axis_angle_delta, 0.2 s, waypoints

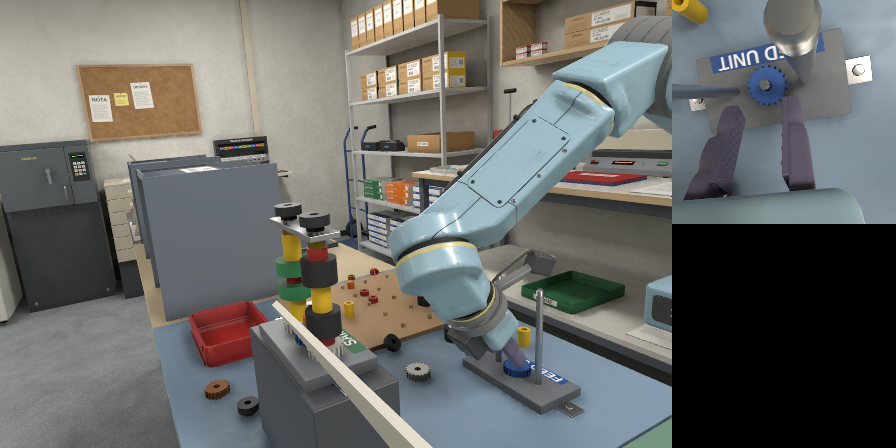R 580 -39 51, -61 -1 -79, -1 100 -1, 31. Camera 981 324 344, -42 -88 -22, -89 45 -8

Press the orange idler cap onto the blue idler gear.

position: 0.6 -2.7 0.9; rotation: 0.03 0.03 1.00 7.7
